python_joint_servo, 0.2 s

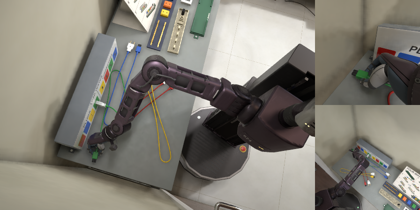R joints -50 109 12 92 -154 26 -29, 522 -494 847, 53 26 -81, 43 -90 -1, 9, tips 13 23 104, 13 52 105, 5 37 59, -8 34 52, -17 33 47. Torso joints 590. Base. Camera 474 -284 1915, -26 -11 -96, -59 80 6
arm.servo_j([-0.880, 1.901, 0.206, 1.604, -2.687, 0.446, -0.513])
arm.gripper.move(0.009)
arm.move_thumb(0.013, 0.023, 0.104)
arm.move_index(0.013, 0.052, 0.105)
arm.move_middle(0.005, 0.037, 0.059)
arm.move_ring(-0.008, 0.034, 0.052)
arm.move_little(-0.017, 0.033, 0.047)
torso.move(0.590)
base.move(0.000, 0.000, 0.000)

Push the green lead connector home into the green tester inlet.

arm.servo_j([-0.572, 1.919, -0.055, 1.682, -2.426, 0.418, -0.613])
arm.gripper.move(0.000)
arm.move_thumb(0.014, 0.038, 0.100)
arm.move_index(0.015, 0.038, 0.101)
arm.move_middle(0.005, 0.037, 0.056)
arm.move_ring(-0.008, 0.034, 0.050)
arm.move_little(-0.017, 0.033, 0.045)
